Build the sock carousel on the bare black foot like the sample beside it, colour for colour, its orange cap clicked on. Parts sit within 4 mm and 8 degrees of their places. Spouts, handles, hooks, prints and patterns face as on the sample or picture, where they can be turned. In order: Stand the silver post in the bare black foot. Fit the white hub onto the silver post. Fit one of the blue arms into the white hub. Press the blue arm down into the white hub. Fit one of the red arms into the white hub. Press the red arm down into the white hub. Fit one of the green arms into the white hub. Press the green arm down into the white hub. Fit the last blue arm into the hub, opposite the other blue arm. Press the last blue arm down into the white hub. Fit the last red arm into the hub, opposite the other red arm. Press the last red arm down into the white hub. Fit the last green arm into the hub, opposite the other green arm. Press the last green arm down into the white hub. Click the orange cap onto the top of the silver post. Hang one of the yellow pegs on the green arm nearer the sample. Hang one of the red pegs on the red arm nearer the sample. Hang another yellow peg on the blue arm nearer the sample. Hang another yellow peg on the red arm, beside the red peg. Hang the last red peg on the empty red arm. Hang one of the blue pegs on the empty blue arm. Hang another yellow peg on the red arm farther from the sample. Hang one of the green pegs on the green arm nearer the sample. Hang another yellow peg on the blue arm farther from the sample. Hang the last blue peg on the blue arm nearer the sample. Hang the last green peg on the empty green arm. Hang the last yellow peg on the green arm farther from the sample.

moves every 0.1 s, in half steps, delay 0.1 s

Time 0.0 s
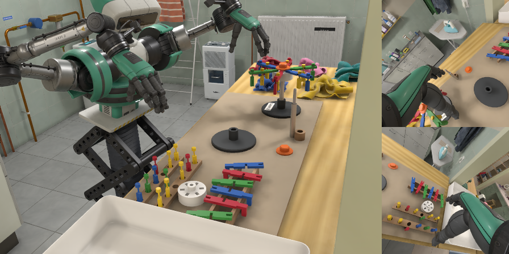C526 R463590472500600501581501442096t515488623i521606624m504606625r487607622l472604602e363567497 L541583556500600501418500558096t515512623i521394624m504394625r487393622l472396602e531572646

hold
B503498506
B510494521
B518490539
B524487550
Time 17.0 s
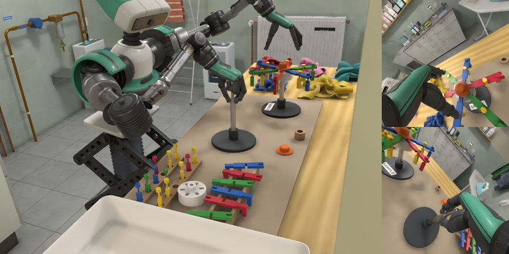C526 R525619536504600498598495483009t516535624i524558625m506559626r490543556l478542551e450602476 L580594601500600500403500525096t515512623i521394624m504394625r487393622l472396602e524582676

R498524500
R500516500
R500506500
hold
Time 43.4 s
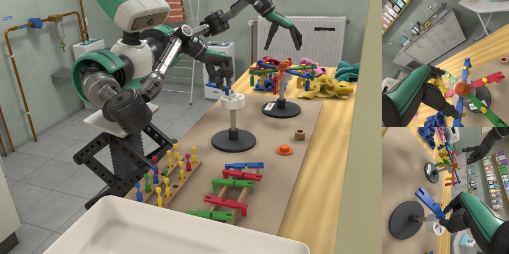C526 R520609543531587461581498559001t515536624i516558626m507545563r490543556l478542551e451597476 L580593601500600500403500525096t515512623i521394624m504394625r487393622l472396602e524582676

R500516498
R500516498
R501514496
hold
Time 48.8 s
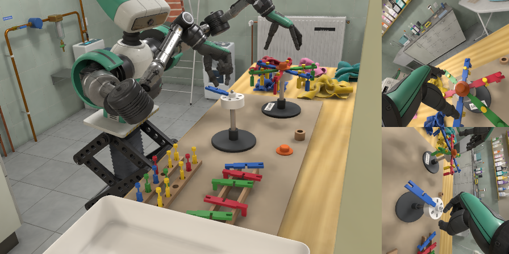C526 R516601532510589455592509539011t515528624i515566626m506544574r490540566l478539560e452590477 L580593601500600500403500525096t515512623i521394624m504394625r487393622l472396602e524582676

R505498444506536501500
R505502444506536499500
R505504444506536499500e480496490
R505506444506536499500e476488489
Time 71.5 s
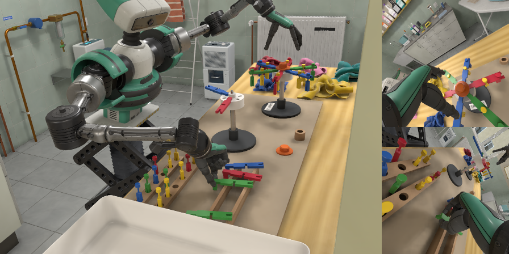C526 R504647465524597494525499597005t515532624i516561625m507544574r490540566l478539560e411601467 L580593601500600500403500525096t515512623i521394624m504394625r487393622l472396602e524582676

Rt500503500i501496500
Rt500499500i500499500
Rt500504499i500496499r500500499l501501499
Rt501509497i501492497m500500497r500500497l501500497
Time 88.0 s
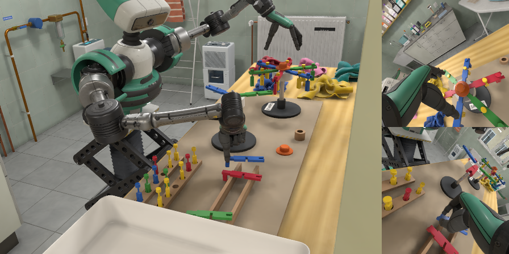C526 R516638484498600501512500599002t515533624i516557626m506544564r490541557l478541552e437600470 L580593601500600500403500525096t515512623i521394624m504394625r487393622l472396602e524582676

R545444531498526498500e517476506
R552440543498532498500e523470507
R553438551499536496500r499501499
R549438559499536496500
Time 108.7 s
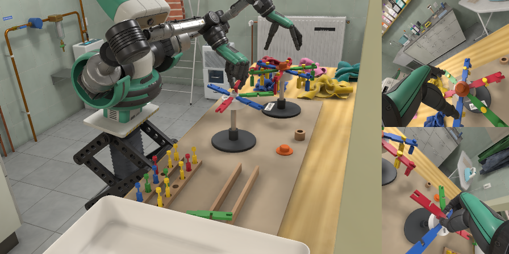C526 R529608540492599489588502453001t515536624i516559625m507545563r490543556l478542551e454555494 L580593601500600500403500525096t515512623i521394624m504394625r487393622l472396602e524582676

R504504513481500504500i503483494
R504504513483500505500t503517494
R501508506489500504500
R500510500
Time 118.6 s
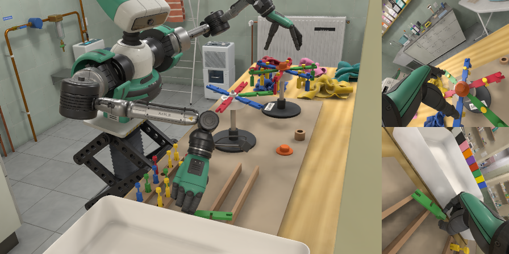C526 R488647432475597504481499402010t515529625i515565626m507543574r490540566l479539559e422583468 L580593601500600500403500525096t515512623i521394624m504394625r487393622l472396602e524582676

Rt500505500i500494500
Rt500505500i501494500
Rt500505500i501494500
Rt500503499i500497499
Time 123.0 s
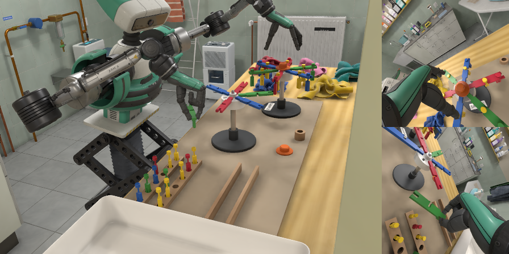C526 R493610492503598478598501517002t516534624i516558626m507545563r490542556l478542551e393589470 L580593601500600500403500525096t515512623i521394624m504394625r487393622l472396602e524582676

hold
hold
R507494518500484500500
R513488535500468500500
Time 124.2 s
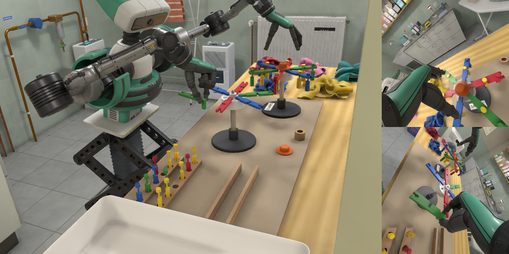C526 R502604512514598486570501572002t516534624i516558626m507545563r490542556l478542551e405578469 L580593601500600500403500525096t515512623i521394624m504394625r487393622l472396602e524582676

R521488537502462500500
R521488537502462500500
R523490537500462500500t502512496i501489496r500501500
R525492538500462500500
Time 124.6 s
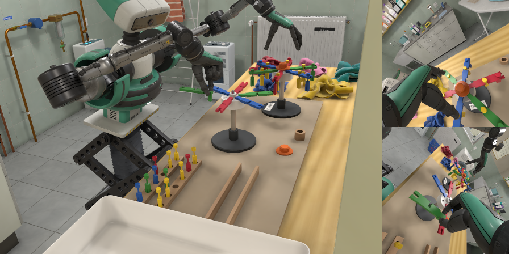C526 R507601520516598491546500589002t516534624i516558625m507545563r490542556l478542551e416573470 L580593601500600500403500525096t515512623i521394624m504394625r487393622l472396602e524582676

R527492536502462500500
R527494536502462500500
R527496536502462500500e558484516
R528498534500464502500
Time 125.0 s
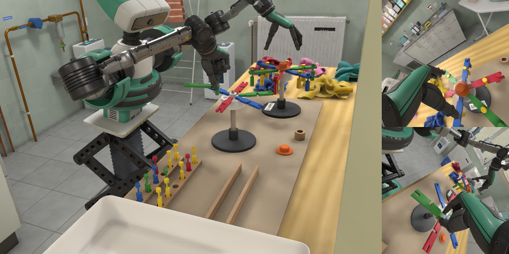C526 R513600528518598497519499598002t516535624i516558626m507545563r490543556l478542551e428570473 L580593601500600500403500525096t515512623i521394624m504394625r487393622l472396602e524582676

R530504533500464500500
R529510528500464500500
R519518518500474500500
R507522507500486500500
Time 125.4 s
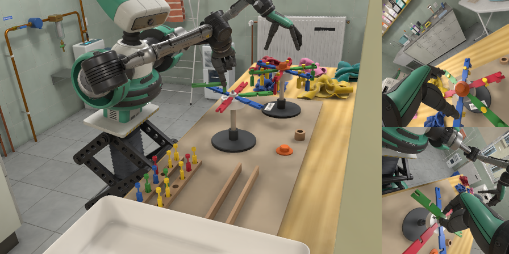C526 R519602534517598501494500600002t516535624i516558626m507545563r490543556l478542551e440570477 L581594601500600500403500525096t515512623i521394624m504394625r487393622l472396602e524582676

R500516500
hold
hold
hold
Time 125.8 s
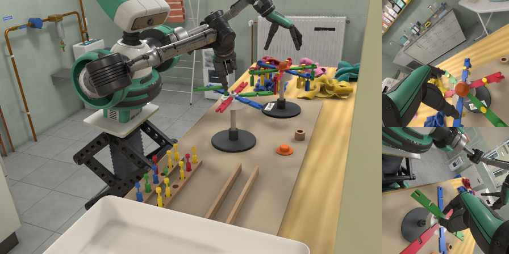C526 R519605534517598502492500600002t516535624i516558626m507545563r490543556l478542551e441571476 L580593601500600500403500525096t515512623i521394624m504394625r487393622l472396602e524582676

hold
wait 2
R500504500503494507500
R500508500506490511500
R500508500504494509500
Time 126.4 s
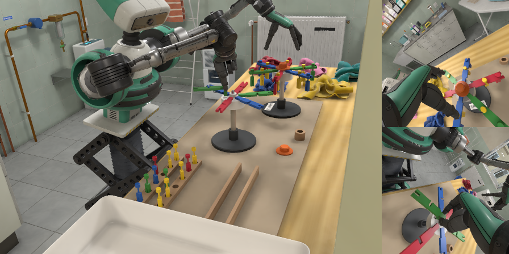C526 R519605534513599505489497599002t516535624i516558626m507545563r490543556l478542551e443572477 L580593601500600500403500525096t515512623i521394624m504394625r487393622l472396602e524582676

R500506500
R498506502e500494502
R498506502
R500506502
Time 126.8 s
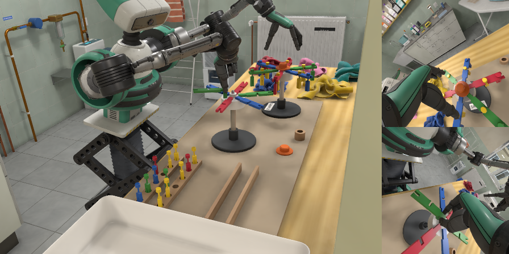C526 R518607534511599505488496599002t516535624i516558626m507545563r490543556l478542551e444571477 L580593601500600500403500525096t515512623i521394624m504394625r487393622l472396602e524582676

R500506500
hold
Rt501511497i502488496
R500502500
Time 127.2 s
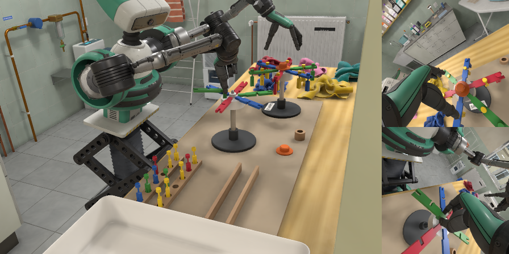C526 R519607534512599505488496599001t516535624i516558625m507545563r490543556l478542551e443572477 L580593601500600500403500525096t515512623i521394624m504394625r487393622l472396602e524582676

hold
hold
R496504499502498492500t501515495i503484494
R490506500503498486500t501517494i503483493
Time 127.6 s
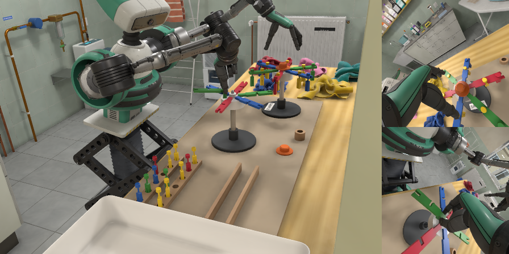C526 R518608535514599505487496599001t516535624i516558625m507545563r490543556l478542551e443572477 L580594601500600500403500525096t515512623i521394624m504394625r487393622l472396602e524582676

R488506498503500484500
R490506498503500484500
R494508499502500490500
R498510500501500496500
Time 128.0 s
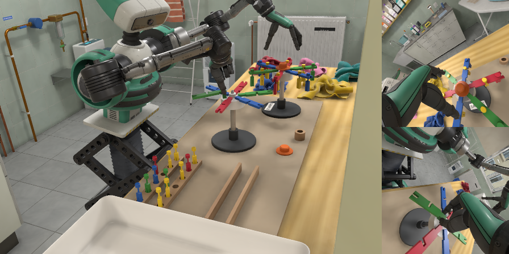C526 R517609534524597507487496599001t515535624i516558625m507545563r490543556l478542551e437574474 L580593601500600500403500525096t515512623i521394624m504394625r487393622l472396602e524582676

R502514500
R502516498
R502518498
R502516498
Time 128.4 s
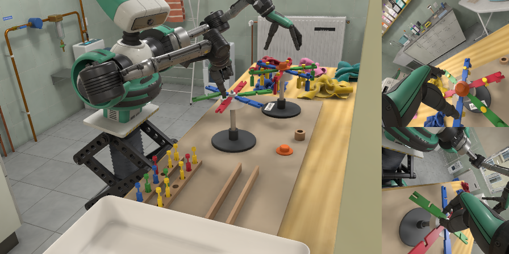C526 R517610534524597508487496599001t515535624i516558625m507545563r490543556l478542551e437575473 L580593601500600500403500525096t515512623i521394624m504394625r487393622l472396602e524582676

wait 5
R500504500t502508497i502491497
R500500500t500501500i500499500
R500500500t500499500i500501500
R500496500t500499500i500502500
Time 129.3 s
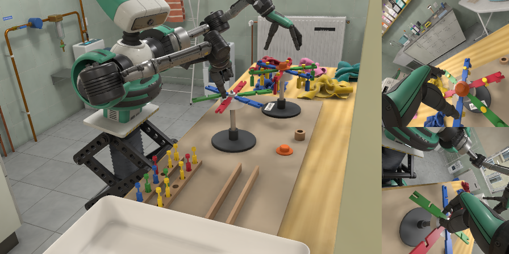C526 R517611534524597507487496599003t515534624i516559626m507545563r490543556l478542551e437576473 L580593601500600500403500525096t515512623i521394624m504394625r487393622l472396602e524582676

R500486500t500498500i500502500
R500474500498500500500t500498500i499502500
R499472496492500498500t500496500i499504500m500498503r500500503l501498503e500476508
R500480490486500497500m500498505r500499504l500499503
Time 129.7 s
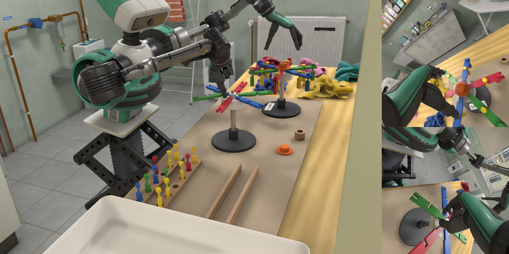C526 R517608534524597506487497599006t515531624i515561626m507545563r490543556l478542551e437573474 L580593601500600500403500525096t515512623i521394624m504394625r487393622l472396602e524582676

R499492484482500496500i500503500m500499507r500498507l501498506
R500498482482500498500l500499504
R499500485488500500500r499501503
Rm499500502r500500502l500500502
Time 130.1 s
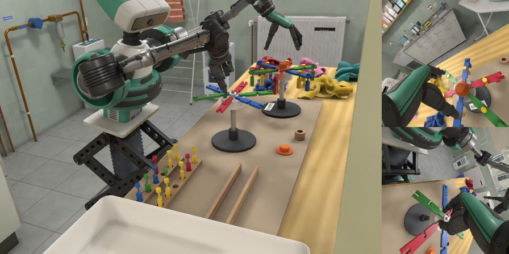C526 R517606530526597495487509599010t514529624i515565626m507543570r490541563l478540557e437570475 L580593601500600500403500525096t515512623i521394624m504394625r487393622l472396602e524582676

R500500500m499500502r500500502
Rm500500502
Rm500500502r500499501l501500501
Rr500499501
Rm500501502
Rm500501501l500499501
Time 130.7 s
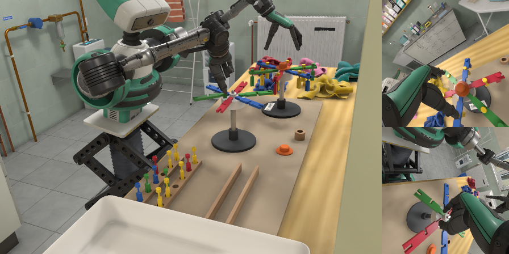C526 R517606530526596494487510599011t514529624i515565626m506543574r490540566l479539559e437570475 L580593601500600500403500525096t515512623i521394624m504394625r487393622l472396602e524582676

R500500500
R502502498500500498500
R506506499
R504508499
R502510500
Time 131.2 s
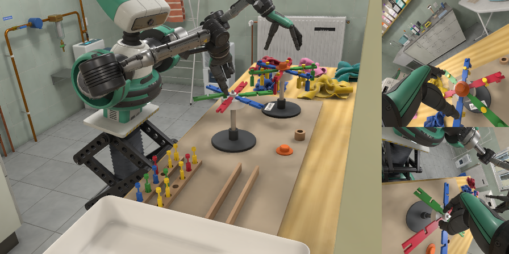C526 R518607530527596494487510599011t514529624i515565626m506544574r490540566l479539560e437571475 L580593601500600500403500525096t515512623i521394624m504394625r487393622l472396602e524582676

R498510500
R498514500
R498518498i499502500
R500522498
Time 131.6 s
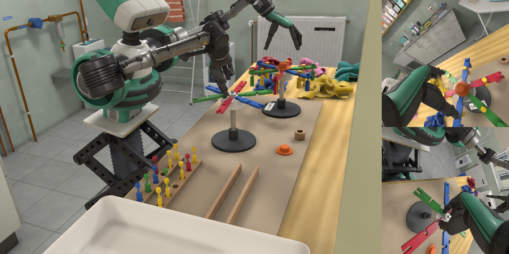C526 R517609530527596494487509599009t514529624i516562625m506544574r490540566l479539560e437572475 L580593601500600500403500525096t515512623i521394624m504394625r487393622l472396602e524582676

R500524498i499504501
R498524498i499505501
R498520498i499506502
Ri499507502
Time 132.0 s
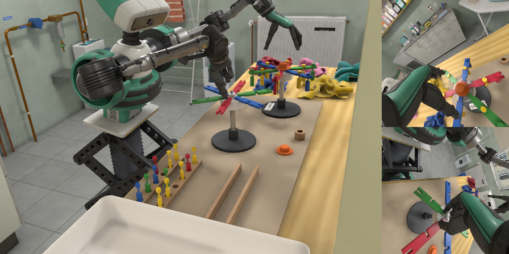C526 R517610530528596495487509599009t514529624i516562624m506544574r490540566l479539560e436573474 L580593601500600500403500525096t515512623i521394624m504394625r487393622l472396602e524582676

hold
Ri499509502
Ri499510503
hold
Ri499510503
Ri499511502
R501518496t501498500i499514502
R501502494t501492500i499521501
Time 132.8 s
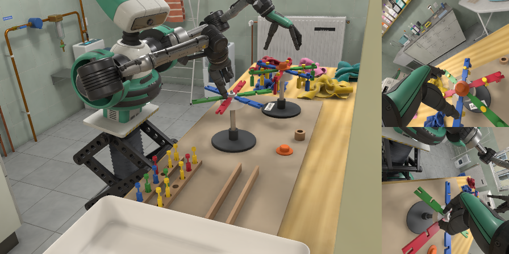C526 R517610530528596495487509599010t515528624i515563625m506544574r490540566l479539560e436573474 L580593601500600500403500525096t515512623i521394624m504394625r487393622l472396602e524582676

R502484492t500491500i499523501e499488504
R503472495i500519500e503484507
R507462495t500497500i501501499e505486507
R524460493500504500500i501491499e518482514
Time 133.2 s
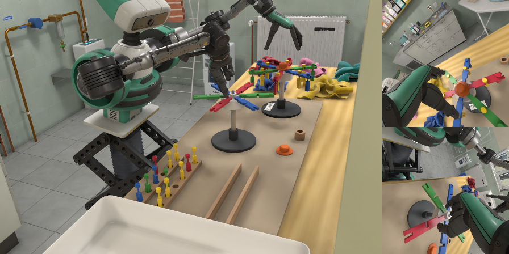C526 R518606528526596494487510599030t515520624i514586626m506544574r490540566l479539560e437571475 L580593601500600500403500525096t515512623i521394624m504394625r487393622l472396602e524582676

R550458484502508500500i500489500
R574466476504510501500i500493500
R588478471504510501500
R592494468504510501500e565498540
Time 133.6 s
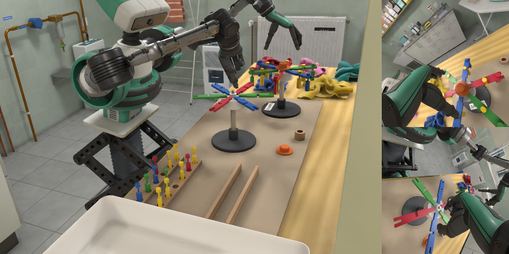C526 R530598525526597495493507599025t515519624i515575625m506544574r490540566l479539560e448568481 L580593601500600500403500525096t515512623i521394624m504394625r487393622l472396602e524582676

R592512470502510500500e567502544
R586534470502512500500e562518539
R579550473502512498500e558528534
R568568475502512498500e549536528
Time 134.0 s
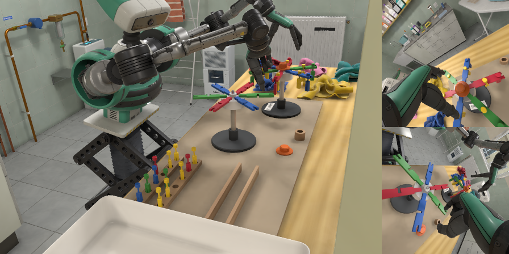C526 R549602518524597496501504600025t515519624i515575625m506544574r490540566l479539560e462572490 L580593601500600500403500525096t515512623i521394624m504394625r487393622l472396602e524582676

R557578479502510498500e538540522
R544592484502510500500e528544514
R535596489502512498500e518546502
R524596493502512498500e509542496
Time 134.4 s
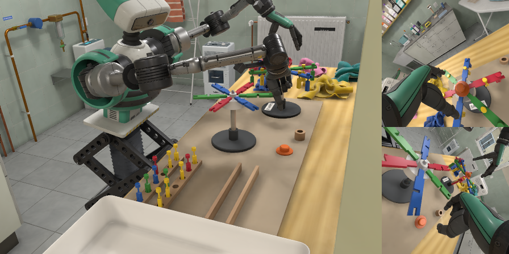C526 R560620514523597496508502600025t515519624i515575625m506544574r490540566l479539560e469581493 L580594601500600500403500525096t515512623i521394624m504394625r487393622l472396602e524582676

R516596493504510499500e503542495
R509588498502508498500
R504578499502508500500
R502556498502506500500
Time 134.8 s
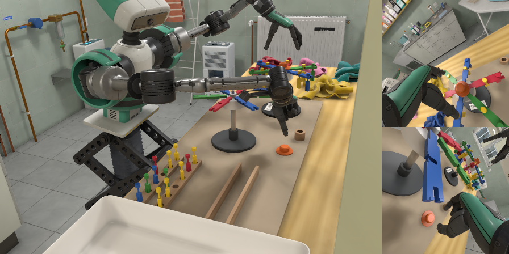C526 R564640513523597496515500599025t515519624i515575625m506544574r490540566l479539560e470589492 L580593601500600500403500525096t515512623i521394624m504394625r487393622l472396602e523582676

R500536500
R498516502
hold
R500498500
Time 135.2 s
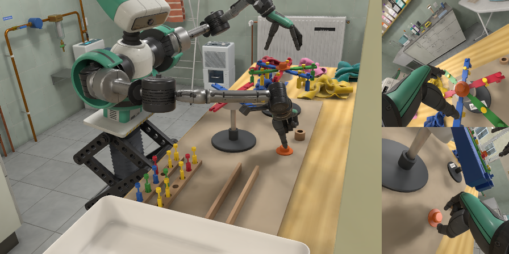C526 R564647513523597497517499598025t515519624i515575625m506544574r490540566l479539560e469592491 L580593601500600500403500525096t515512623i521394624m504394625r487393622l472396602e524582676

hold
hold
hold
hold
R498508500
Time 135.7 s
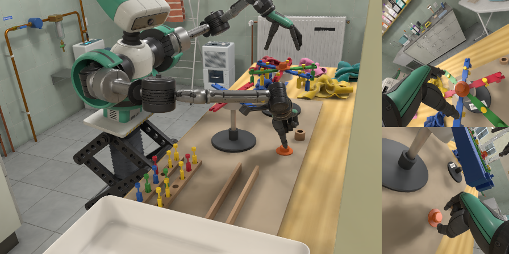C526 R564647513523597497517499598025t515519624i515575625m506544574r490540566l479539560e469592492 L580593601500600500403500525096t515512623i521394624m504394625r487393622l472396602e524582676

R498518500
R500522500
R500520500
R500516500
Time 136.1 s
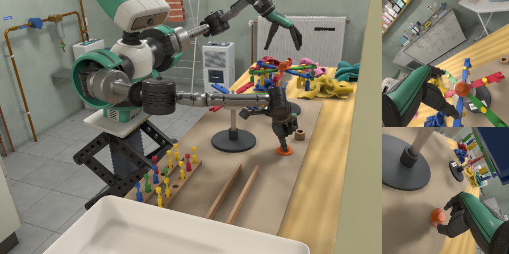C526 R564651513523597497517499598025t515519624i515575625m506544574r490540566l479539560e470594492 L580593601500600500403500525096t515512623i521394624m504394625r487393622l472396602e524582676

R500514500
hold
hold
R498500500
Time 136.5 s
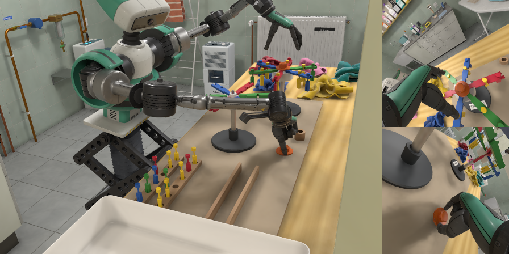C526 R564653513523597497517499598025t515519624i515575625m506544574r490540566l479539560e470595492 L580593601500600500403500525096t515512623i521394624m504394625r487393622l472396602e524582676

hold
Rt500502500i500497500
Rt500504500i500495500
Rt500504500i500495500
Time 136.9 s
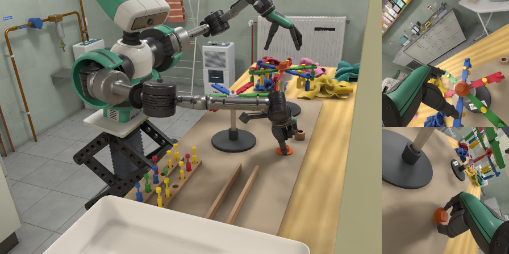C526 R564653513523597497517499598022t515521624i515572625m506544574r490540566l479539560e470595492 L580593601500600500403500525096t515512623i521394624m504394625r487393622l472396602e524582676

Rt500504500i500495500
Rt500499500i500499500
Rt500504499i500495499m500500499r500500499l500501499
Rt500509498i501491498m500500497r500500497l501500497
Rl501500497
Rm500500497r500500497l501501497
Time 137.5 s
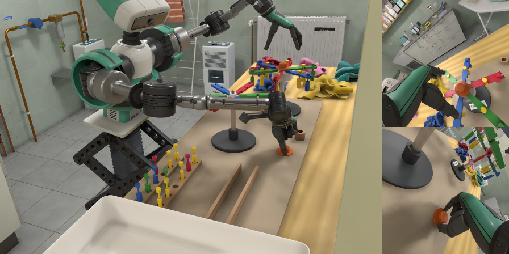C526 R564653513523597497517499598020t515522624i515570626m506544572r490540564l479539558e470595492 L580593601500600500403500525096t515512623i521394624m504394625r487393622l472396602e524582676

Rm500500497r500500497l501500497
Rm500500497r500500497l500500498
Rm500500497r500500497l500500498
hold
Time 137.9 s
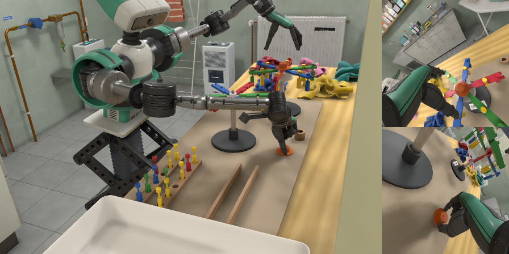C526 R564653513523597497517499598020t515522624i515570626m506544568r490540560l479539554e470595492 L580593601500600500403500525096t515512623i521394624m504394625r487393622l472396602e524582676

R500496500m500500497r500501497l500501498
R502484500500502500500
R502468500m500500497l500501498e500476500
R505444497500506500500t501507499i501493499r499501499
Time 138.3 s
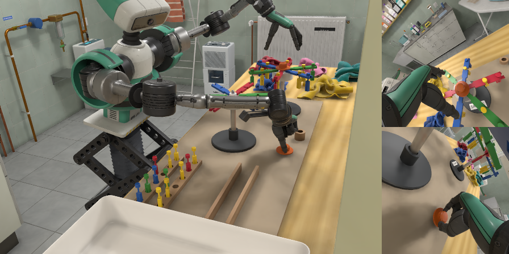C526 R564650513523597497518499598015t515525624i515567625m506544565r491541557l479540552e470593492 L580594601500600500403500525096t515512623i521394624m504394625r487393622l472396602e524582676

R509424496500512500500m500501498l500501499
R504406499500516500500r500501499
R495396503500518500500t501508499i501492498r500501499
R482394509500518500500e469440483
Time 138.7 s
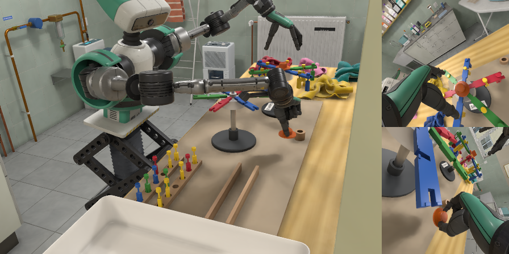C526 R565631513522597494529499596015t515525624i516567625m506545563r490542556l478541551e467584490 L580593601500600500403500525096t515512623i521394624m504394625r487393622l472396602e524582676

R472398517500518500500e461436482
R458404524500518500500e449440478
R449410530500518500500e443440478
R438420534500518500500
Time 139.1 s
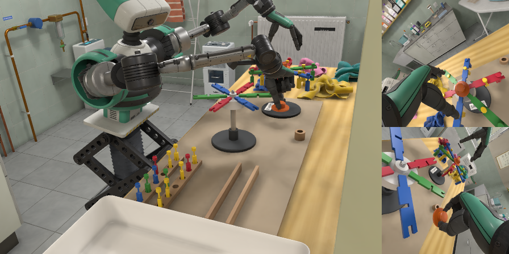C526 R556610517522597491542500591015t515525624i516566625m506545563r490542556l478541551e457570486 L580593601500600500403500525096t515512623i521394624m504394625r487393622l472396602e524582676

R431430539502518500500
R424438544502518500500
R419450547500518502500e431460486
R414468550500518502500e429462490
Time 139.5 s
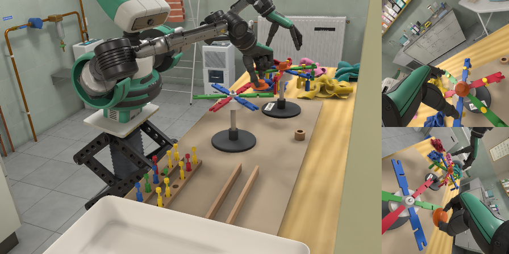C526 R540597526520597488554499584015t515525624i516566625m506545563r490542556l478541551e442561482 L580593601500600500403500525096t515512623i521394624m504394625r487393622l472396602e524582676

R416488550502516500500e435472491
R433516539502514500500
R454536525502512502500
R477540514502508502500
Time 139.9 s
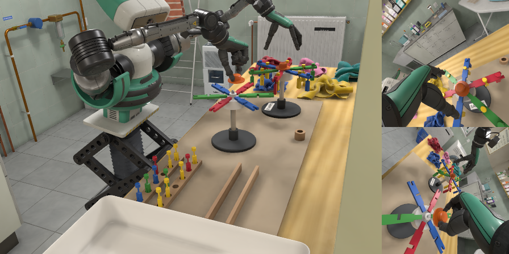C526 R525599535519597486563499578015t515525624i516566625m506545563r490542556l478541551e431558480 L580593601500600500403500525096t515512623i521394624m504394625r487393622l472396602e524582676

R493534505
R500520502
hold
R500498500
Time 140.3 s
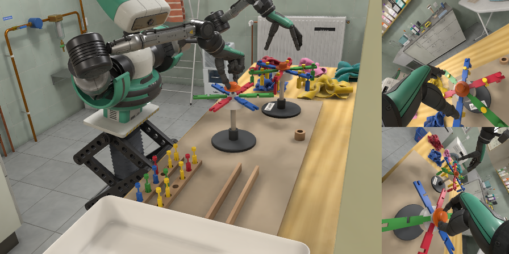C526 R525604535518597486564499577015t515525624i516566625m506545563r490542556l478541551e430559479 L580594601500600500403500525096t515512623i521394624m504394625r487393622l472396602e524582676

hold
hold
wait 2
R502506500496500499500
R502514502492500498500
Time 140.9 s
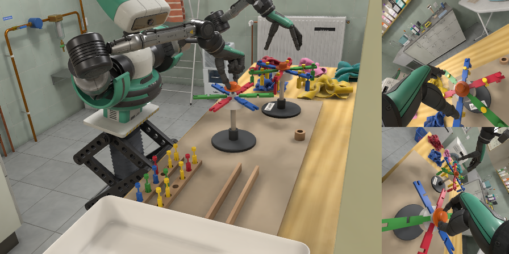C526 R525604535518597486564499577015t515525624i516566625m506545563r490542556l478541551e431558479 L580593601500600500403500525096t515512623i521394624m504394625r487393622l472396602e524582676

R500518502
R500516500
R500514500
R500516500e498496502
